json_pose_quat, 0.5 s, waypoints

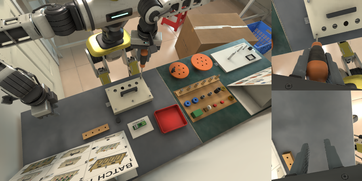R 292 -391 913, 0 0 -100, -100 9 0, 30. L 280 27 1008, 0 0 -100, -52 -85 0, 29. Base. Camera 607 -212 1451, -40 26 -88, 48 88 5
{"right": {"position": [0.292, -0.391, 0.913], "rotation": [0.000, 0.675, -0.738, -0.002], "gripper": 0.030}, "left": {"position": [0.280, 0.027, 1.008], "rotation": [0.002, -0.963, 0.270, 0.002], "gripper": 0.029}, "base": [0.000, 0.000, 0.000]}

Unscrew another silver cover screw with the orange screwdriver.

{"right": {"position": [0.292, -0.391, 0.912]}, "left": {"position": [0.281, 0.028, 1.009], "rotation": [0.001, -0.644, 0.765, 0.001], "gripper": 0.001}}
